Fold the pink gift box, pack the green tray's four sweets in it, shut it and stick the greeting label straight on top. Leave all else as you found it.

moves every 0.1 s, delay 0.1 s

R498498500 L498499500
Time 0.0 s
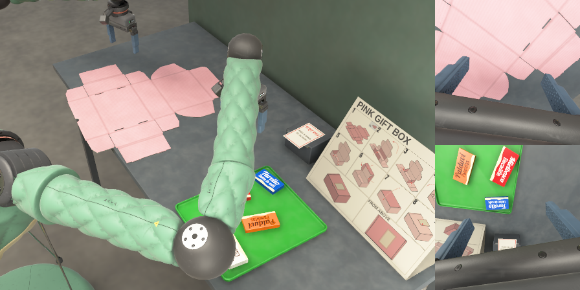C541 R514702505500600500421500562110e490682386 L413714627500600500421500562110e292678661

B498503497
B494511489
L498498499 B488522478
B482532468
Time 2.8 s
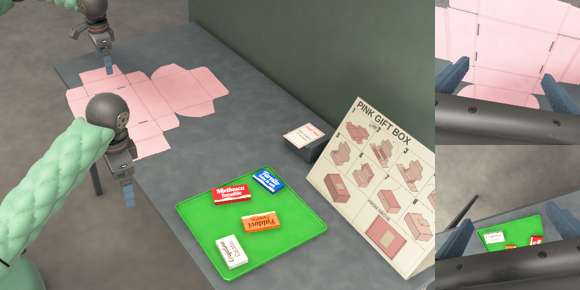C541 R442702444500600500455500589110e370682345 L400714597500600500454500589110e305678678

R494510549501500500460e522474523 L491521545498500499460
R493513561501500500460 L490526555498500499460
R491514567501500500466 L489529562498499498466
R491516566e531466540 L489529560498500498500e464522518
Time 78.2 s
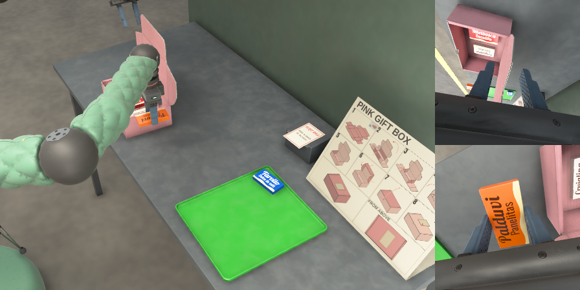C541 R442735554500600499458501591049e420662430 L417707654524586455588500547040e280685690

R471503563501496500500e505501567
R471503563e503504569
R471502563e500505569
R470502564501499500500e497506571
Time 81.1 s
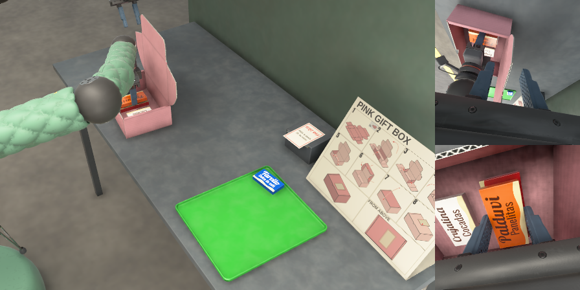C541 R416761610500600500453500588049e421671488 L417707654524586455588500547040e280685690

hold
hold
hold
R499496499
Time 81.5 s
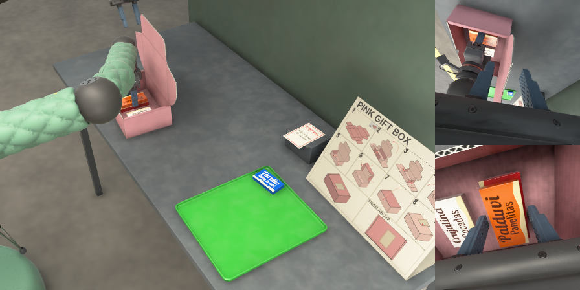C541 R416761610500600500453500588064e421671488 L417707654524586455588500547040e280685690

R499485499
R498470497
R498450493e496481495
R500441485e496476488
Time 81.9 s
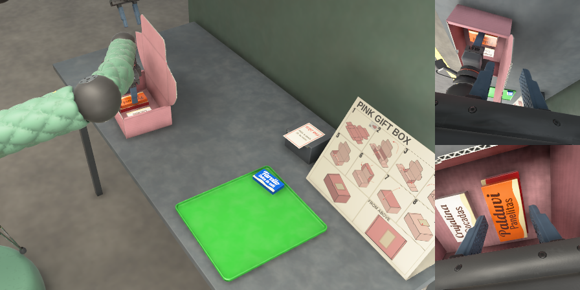C541 R416755610500600500453500588064e420669487 L417708654524586455588500547040e280685690

R510448468e500481471
R520468449500502500500e505491456
R528486438500507501500e507499447
R530494436500513501500e506502446
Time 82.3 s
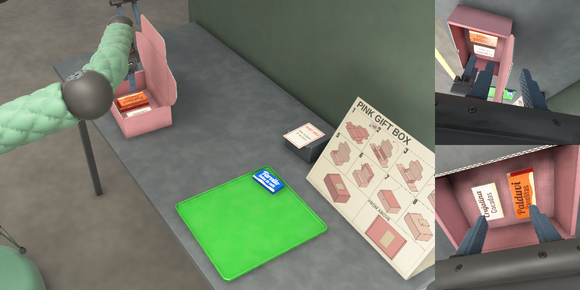C541 R421736595500600500455500589064e421658466 L417707654524586455588500547040e280685690

R530498435499517500500e503503446
R529497436499519500500e501505447
R530497436500519500500e499506447
R533498436500519500500e497507447
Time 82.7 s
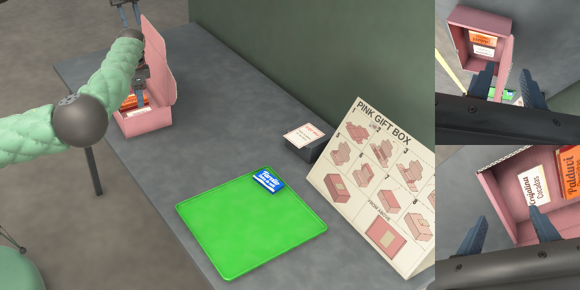C541 R432735573500600500474500597064e421658448 L417708654524586455588500547040e280685690

R539499441500519500500e497509457
R547500447499520500500e498512468
R556501459499519500500e500512481
R562502467500519500500e502512493
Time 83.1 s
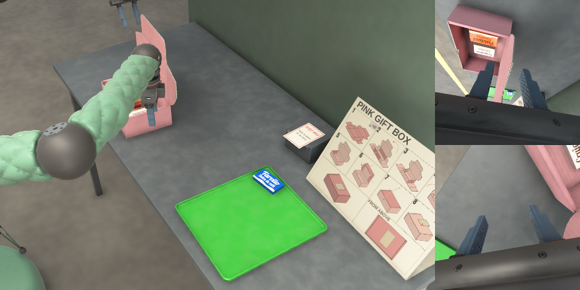C541 R448735549500600500501500600064e419660427 L417707654524586456588500547040e280685690

R565501473500519500500e504511502
R565501475500519499500e506511509
R566502476499519499500e507511515
R565502476500519499500e509513520
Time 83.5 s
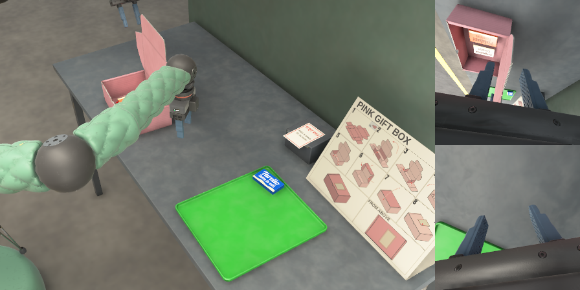C541 R474736537499600500528500596064e419663423 L417707654524586455588500547040e280685690

R565501476500519499500e510515524
R566502476500519499500e510516528
R566502477500519499500e511517535
R565503477500519499500e513521541
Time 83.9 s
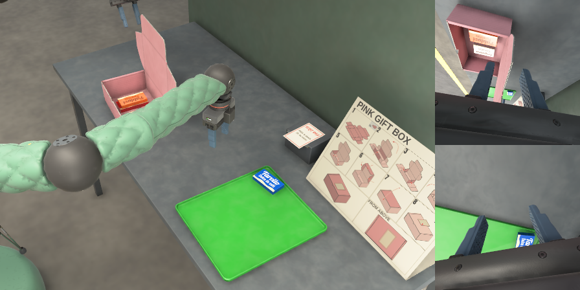C541 R501738527499600500553500585064e421667428 L417707654524586456588500547040e280685690

R560512475500518499500e513526542
R553523475500515499500
R540528477500510499500
R524525484
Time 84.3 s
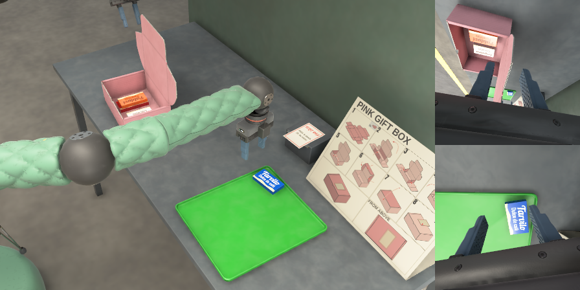C541 R529745515499600500574501567064e426678441 L417707654524586456588500547040e280685690

R510514492
hold
hold
hold
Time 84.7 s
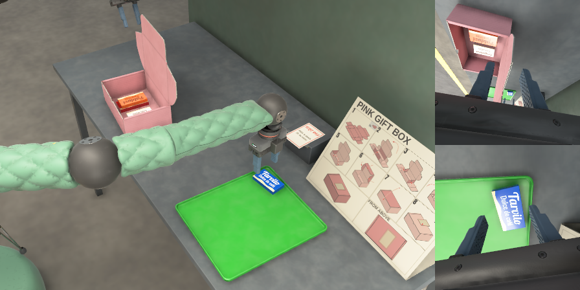C541 R533751512499600501575500566064e426680442 L417707654524586456588500547040e280685690

hold
hold
hold
R498498500
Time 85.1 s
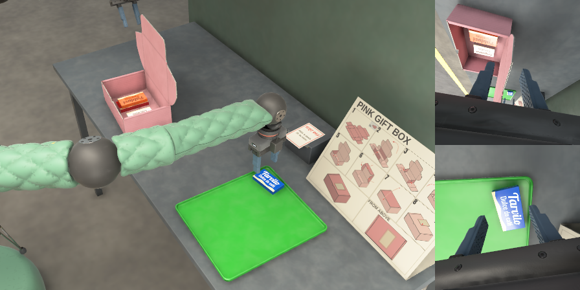C541 R533750513499600500575500566064e426680443 L417707654524586455588500547040e280685690

R498498500
hold
hold
R498507500500500500497
R498516501499501499500
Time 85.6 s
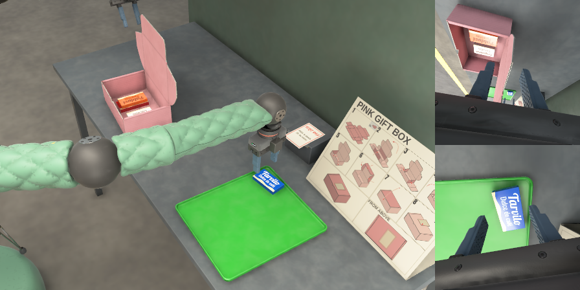C541 R533750513500600500575500566064e426680443 L417707654524586456588500547040e280685690

R498522501
R499520501500501499497
R498518500
R498515499
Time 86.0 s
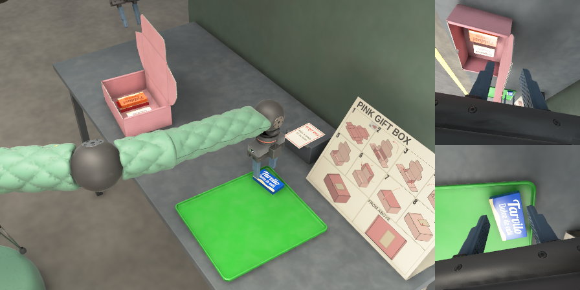C541 R533758513500600500575500566057e427684443 L417707654524586455588500547040e280685690

R499511499
R499509499500500500497
R498505500
R498501500500500500497
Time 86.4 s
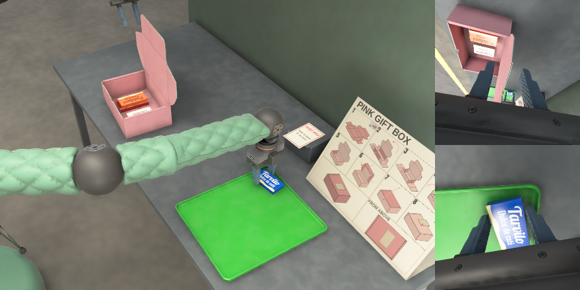C541 R533764513500600500576500565054e427687443 L417707654524586456588500547040e280685690

R499498499
R499498499500500500497
hold
R499498500500500500497
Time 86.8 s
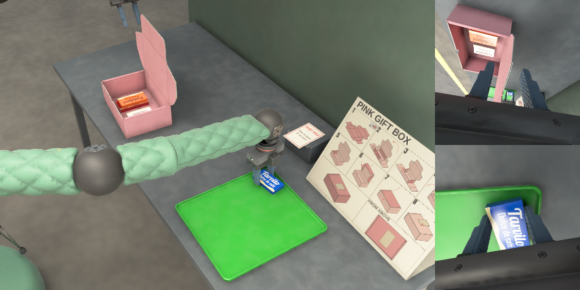C541 R533765513500600500576500565050e427687443 L417707654524586456588500547040e280685690

R499498499
R499496499
R499485499
R498470500e500493515
R496451500e499484513
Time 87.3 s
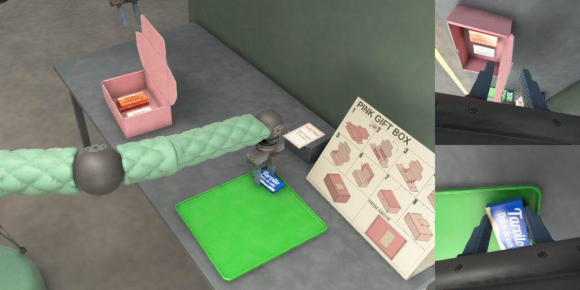C541 R533763513500600500576500565049e427686443 L417708654524586455588500547040e280685690

R492440502500498500500e497479511
R476443508500491500500
R459458515500483500500
R447476520500479500500
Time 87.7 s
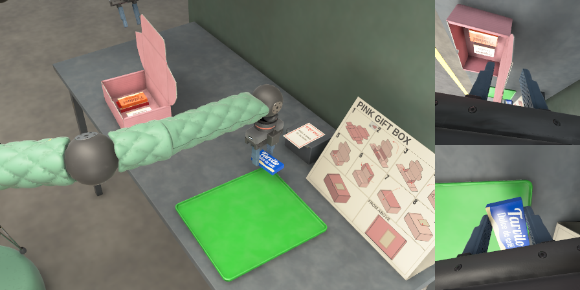C541 R529743515500600500572500569049e425675440 L417707654524586455588500547040e280685691

R441489522500478500500
R437497524500478501500
R437498524500479501500e497494492
R437498524500479501500
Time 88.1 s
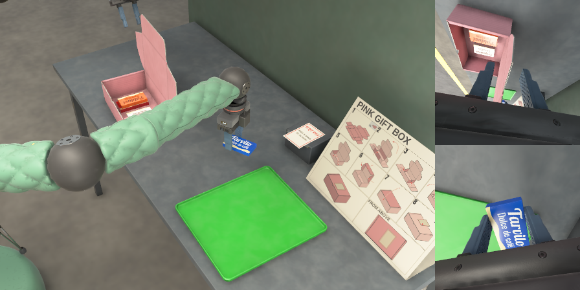C541 R506736524501600500548500588049e421668428 L417707654524586455588500547040e280685690

R436497524500479500500
R436498524500478500500
R436498524500478501500e500498503
R437497524500478501500e501496508
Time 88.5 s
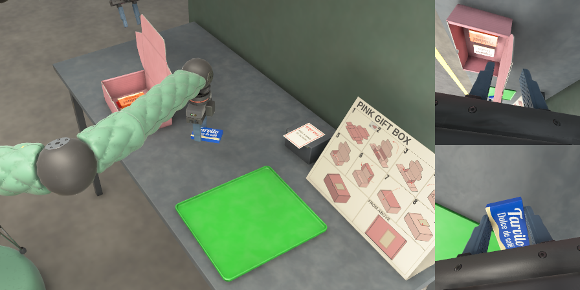C541 R480736534501600500520500598049e419664422 L417707654524586455588500547040e280685690

R437497525500479501500e502497511
R437499529500478501500e504499518
R440500532500478501500e505499524
R447500540500478501500e507499535
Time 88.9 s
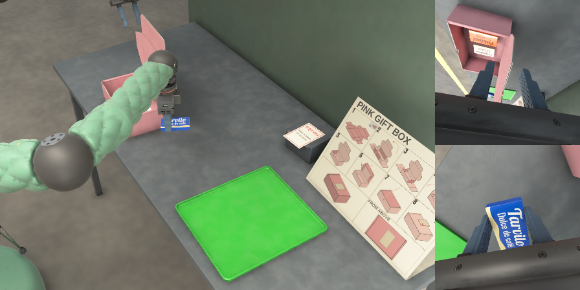C541 R455735544501600500490500599049e418661423 L417707654524586455588500547040e280685690

R453502547500479500500e509501545
R460504554500481500500e509501555
R466504556501485501500e508504558
R468504559501491501500e506504563
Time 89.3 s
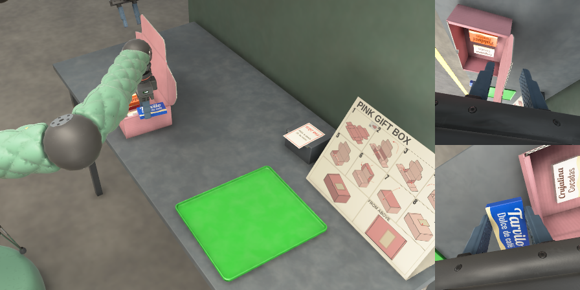C541 R434737565501600500459501591049e421659444 L417708654524586455588500547040e280685690

R469504556e503505562
R474503546e501505554
R482501532e500505539
R490499517
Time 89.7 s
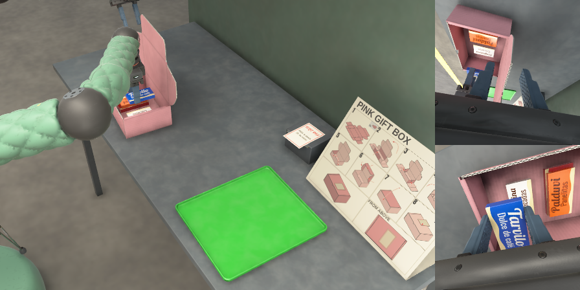C541 R424739585500600500454500589049e421659460 L417708654524586455588500547040e280685690

hold
hold
hold
hold
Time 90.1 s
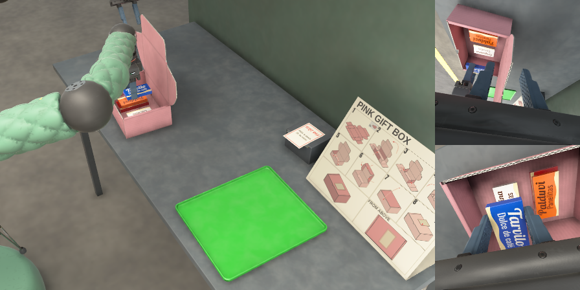C541 R421739590500600500454500589049e421659465 L417707654524586455588500547040e280685690

hold
hold
R500498498
hold
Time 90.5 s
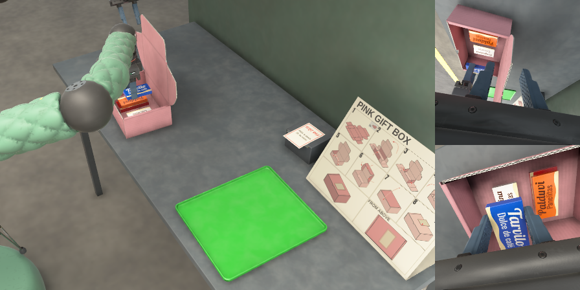C541 R421739590500600500454500589049e421659465 L417708654524586455588500547040e280685690

hold
hold
hold
R499508498
R500520498
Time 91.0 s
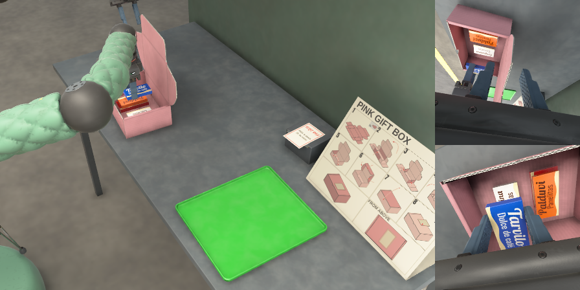C541 R422739590500600500454500589049e421659465 L417707654524586455588500547040e280685690

R500535498
R500542498
R499538499500499500500e505522512
R499528499
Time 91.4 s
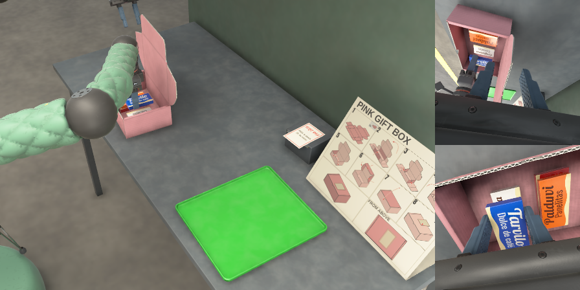C541 R422754589500600500454500589049e424667466 L417708654524586455588500547040e280685690

R499516499
R500510498500500499515
R500504498
hold
